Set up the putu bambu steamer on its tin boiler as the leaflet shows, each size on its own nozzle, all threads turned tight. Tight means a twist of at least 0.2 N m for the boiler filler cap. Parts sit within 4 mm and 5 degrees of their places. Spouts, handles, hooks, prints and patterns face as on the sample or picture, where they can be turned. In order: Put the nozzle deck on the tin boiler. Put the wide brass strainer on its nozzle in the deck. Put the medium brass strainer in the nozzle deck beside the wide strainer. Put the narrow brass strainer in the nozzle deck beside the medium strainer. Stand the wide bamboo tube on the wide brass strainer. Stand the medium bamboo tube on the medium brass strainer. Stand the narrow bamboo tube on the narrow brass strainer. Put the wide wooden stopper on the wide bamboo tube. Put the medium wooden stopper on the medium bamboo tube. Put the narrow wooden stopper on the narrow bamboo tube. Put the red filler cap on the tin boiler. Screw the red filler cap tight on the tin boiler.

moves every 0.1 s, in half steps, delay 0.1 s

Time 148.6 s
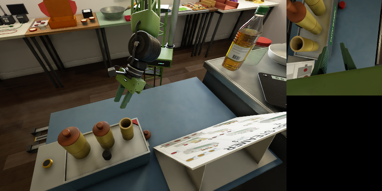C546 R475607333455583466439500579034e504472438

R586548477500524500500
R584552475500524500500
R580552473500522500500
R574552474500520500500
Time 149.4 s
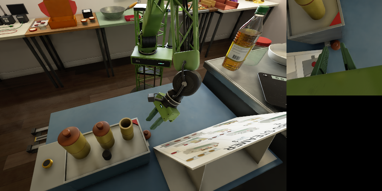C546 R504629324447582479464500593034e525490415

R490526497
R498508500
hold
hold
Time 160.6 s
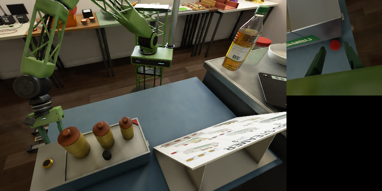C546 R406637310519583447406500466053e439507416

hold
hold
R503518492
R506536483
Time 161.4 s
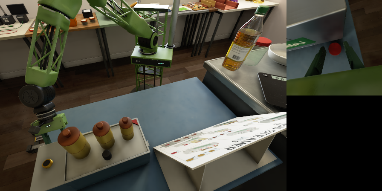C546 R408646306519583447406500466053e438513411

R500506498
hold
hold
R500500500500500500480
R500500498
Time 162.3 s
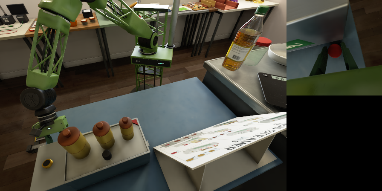C546 R408647305519583447406500466038e438514410

R500502500500500500494
hold
hold
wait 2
R502480502
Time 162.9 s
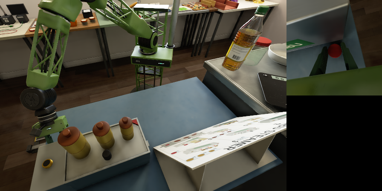C546 R408647305519583447406500466038e438514410

R507460507500502500500
R521446524500504500500
R537446540500506500500
R548440549500506500500
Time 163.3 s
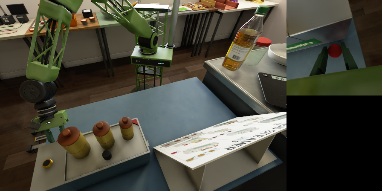C546 R411639308518583446405500468038e441508414

R550438551500508500500
R544440535502508500500
R536442514502506500500
R525442487500506500500
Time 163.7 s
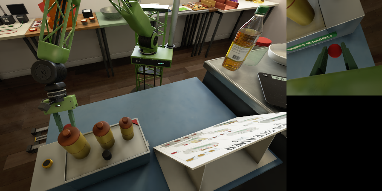C546 R421625317514583446403500474038e451494424

R514440462500508500500
R505442435500510500500
R495448418500512500500
R486452409500512500500
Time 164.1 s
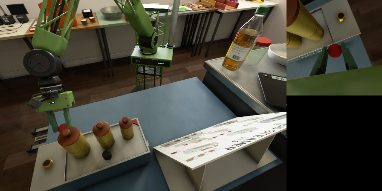C546 R423612307511583445402500480038e457490426

R486456405498510500500
R486466409498510500500
R485478417498510500500
R489504439498506500500
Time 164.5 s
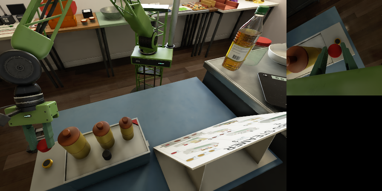C546 R420603287506583445401500488038e458497417

R494528462498504500500
R496542484498504500500
R498544496
R500530502500502500500
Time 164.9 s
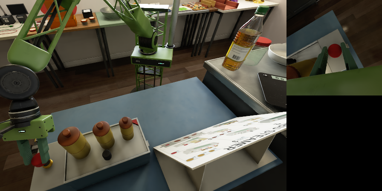C546 R419610280505583444400500491038e457504410

hold
R500498502
hold
hold
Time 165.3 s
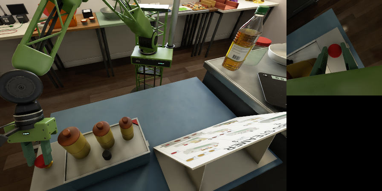C546 R419612280504583444400500492038e457505409

hold
R500508500
R500516500
R500518500
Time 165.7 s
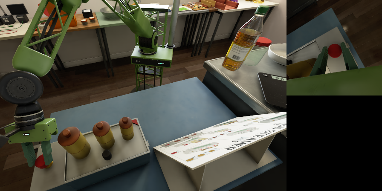C546 R419613280504583444400500492038e456505409

R500514500
R500510500
R500508500
R500504500
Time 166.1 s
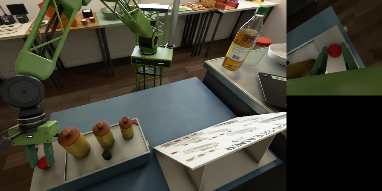C546 R419616280504583444400500492038e456506408

hold
hold
R500502500500500500515
hold
hold
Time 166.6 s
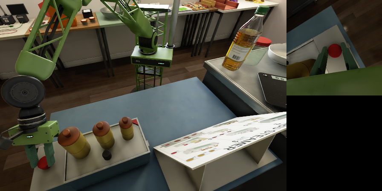C546 R419616280504583444400500492043e456507408

hold
R500490504
R499474512500498500500
R500470516502492502500
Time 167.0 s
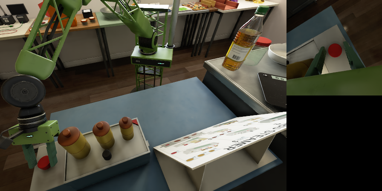C546 R419615281504583444400500492053e456506408

R501480510503484506500
R502494502503480506500
R502498502503480506500
R500496502501482506500
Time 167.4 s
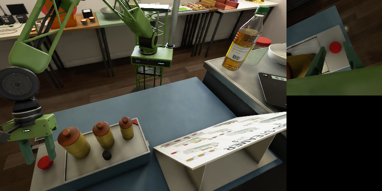C546 R419611283508584446402496480053e456504410

R502496502501484506500
R502496502503484506500
R502498500503482506500
R502498500503480506500
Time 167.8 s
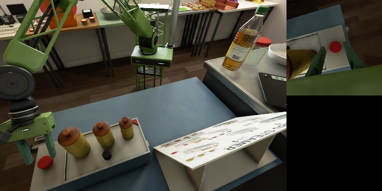C546 R419611283511585448406492467053e455505410

R502498502503478506500
R502496502501478506500
R500496502501478506500
R502498500503476508500
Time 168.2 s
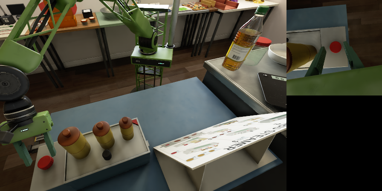C546 R420610283515586452413489452053e454506409

R502498500503474510500
R502498502503472510500
R500496502503470510500
R500498500503468510500
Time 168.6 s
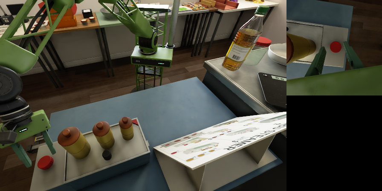C546 R420609284518588457426484435053e453508408

R502496500503468510500
R502496502503468510500
R502496502505466510500
R500498502505466512500
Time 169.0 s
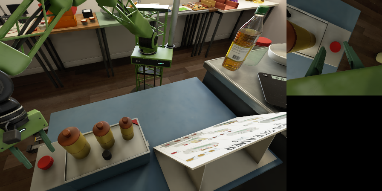C546 R420608284521591464446481418053e452511406

R500498500503466512500
R502496500503466510500
R500498500503466510500
R500498502503466512500
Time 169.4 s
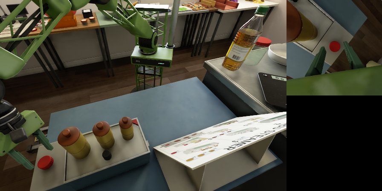C546 R420608284522594473471480407053e452515403

R500496502503466512500
R500496500503466510500
R498498500503468510500
R498498502505468512500
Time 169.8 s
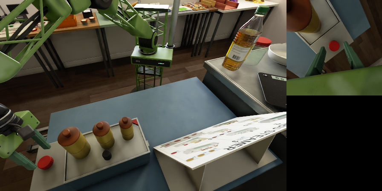C546 R420607284520596481498481402053e452518400

R498496500505466512500
R498498500503466510500
R498498500503466510500
R498494500503466512500
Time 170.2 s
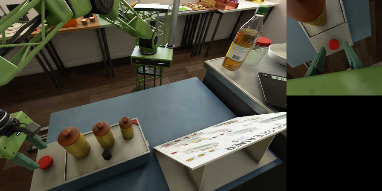C546 R420606284516598489524485404053e453522397

R498496498503468512500
R498496500503468510500
R498496500503468510500
R498498498503472510500
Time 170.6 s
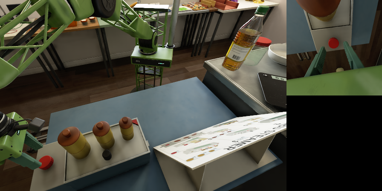C546 R419605284510599494549490413053e455524394

R498496498503474510500
R498498498503476508500
R498498498503478506500
R498498498503480506500
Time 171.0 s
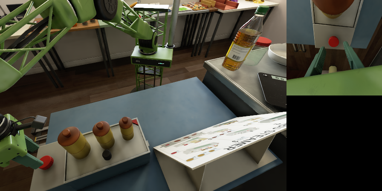C546 R419605284505600498565495425053e456526393

R500500498501484506500
R500506500501486506500
R498508502500488504500
R498510500500492502500
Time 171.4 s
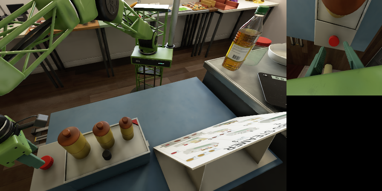C546 R419605284501600499574499433053e458526392

hold
hold
hold
R500520500
R502542500
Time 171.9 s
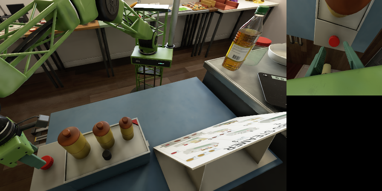C546 R419606284500600499576499435053e458526392

R502550498502500500500
R500540500
R498530500
R500520500
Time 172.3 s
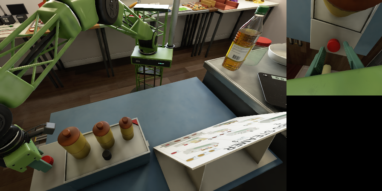C546 R419615284500600500576500435053e457529390

hold
R500502500
R498500500500500500480
hold
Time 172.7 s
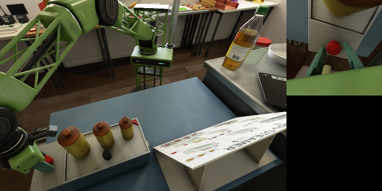C546 R419618284500600500576500435053e457529390

hold
hold
R502500500
R502500500500500500494
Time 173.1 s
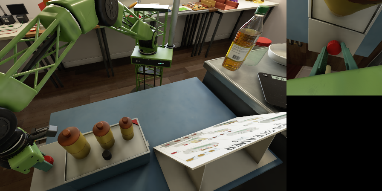C546 R418618284500600500576500435038e457530389

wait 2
R502500500500534500500
R502500500500570500500
R502500502500582500500
R502500502500582500500
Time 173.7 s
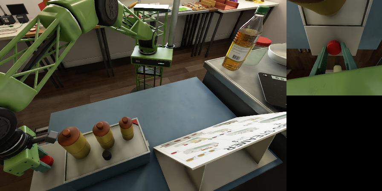C546 R418618284500600500550500414038e457530390

R502500502500582500500
R502500502500582500500
R502500502500582500500
R502500502500582500500
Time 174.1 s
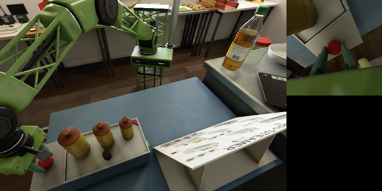C546 R418618284500600500491500400038e457529390

R502500502502582500500
R502500502502582500500
R502500502500580500500
R502500502500580500500
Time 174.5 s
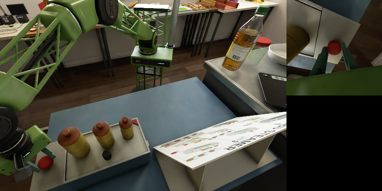C546 R418619284500600499435500424038e457529390

R502500502502580500500
R502500502502580500500
R502500502500580500500
R502500502500580498500
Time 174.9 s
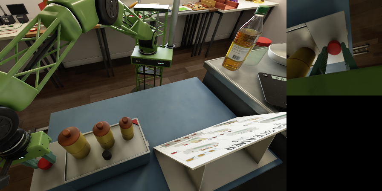C546 R418619284499600500403499474038e457529390

R502500502502580498500
R502500502500578500500
R504500500500578498500
R504500502500566498500
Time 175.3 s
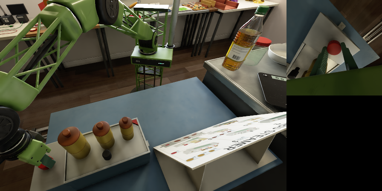C546 R419619284499600500406499533038e457529390

R502500502500536498500
hold
hold
R500500500500500500500
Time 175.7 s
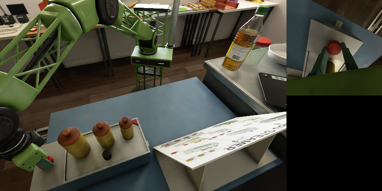C546 R419619284499600500416499555038e457529390

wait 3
R500500500500498500510
R502500500500494500500
R502500500500484498500
R502500500500458498500
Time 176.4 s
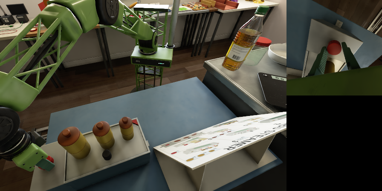C546 R419619284499600500415499553048e458529390

R500502500500432500500
R500500500500422500500
R500500500500420500500
R500500500500420500500
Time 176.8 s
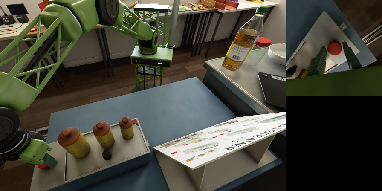C546 R419619284500600500401500512048e457529390

R500500500500420500500
R500500500500420500500
R500500500500420500500
R500500500500420500500
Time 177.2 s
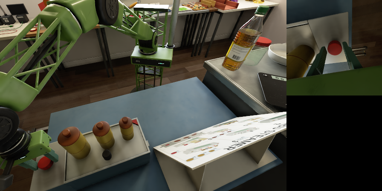C546 R419619284500600500412500452048e457529390

R498500500500420500500
R500500500500420500500
R500500500500420500500
R500500500500420500500
